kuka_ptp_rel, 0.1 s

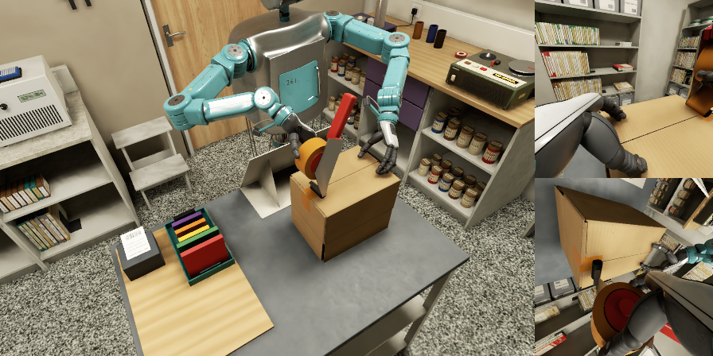R joints 70 70 -61 123 44 -52 -60, 554 -314 364, 91 -37 -19, 24 83 -50, 96, tips 12 -10 123, 21 109 121, 4 109 126. L joints 90 13 -99 71 74 -26 74, 589 -96 250, -9 -67 -74, -99 16 -3, 77, tips 15 -1 124, 21 -92 126, 8 -95 124. Torso joints 414. Base. Camera 1078 -793 972, -62 38 -69, 58 81 -7

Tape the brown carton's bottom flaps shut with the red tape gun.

R: PTP_REL {A1 0.43, A2 -2.16, A3 -0.30, A4 0.34, A5 -1.56, A6 -2.65, A7 0.55}
R: GRIP(89.1)
L: PTP_REL {A1 0.02, A2 0.03, A3 -0.01, A4 0.08, A5 -0.08, A6 0.00, A7 0.10}
L: GRIP(75.2)
L: SET_middle({middle_x -1.8, middle_y 0.6, middle_z 0.5})
